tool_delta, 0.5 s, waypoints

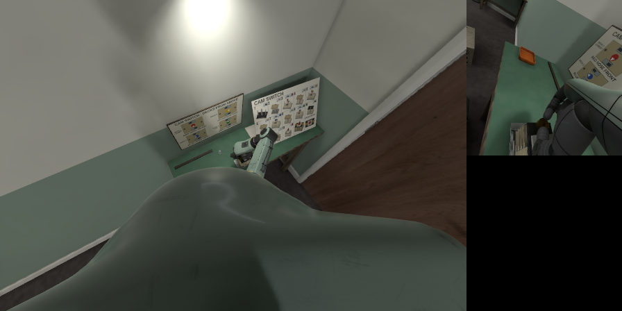R 45 892 434, -3 100 1, -100 -3 4, 8, tips 22 37 128, 24 74 131, 8 54 77, -13 52 68. Camera 965, 0 89 45, 100 0 0

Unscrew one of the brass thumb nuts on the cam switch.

R501497502501500534502t500498500i500501500m500500501r500500500
